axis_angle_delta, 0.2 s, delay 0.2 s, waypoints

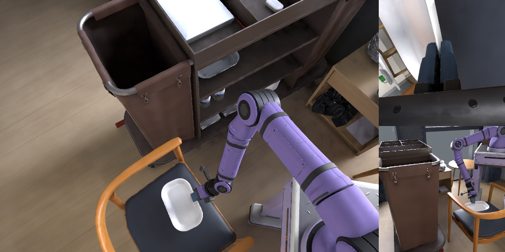R 665 -217 521, 62 32 -72, -59 -41 -69, 3. Camera 589 -35 1792, 12 -38 -92, -98 -18 -5

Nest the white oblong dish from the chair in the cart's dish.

position: -3.5 -6.3 4.2; rotation: -0.04 -0.14 -0.99 11.8; gripper: 0.0
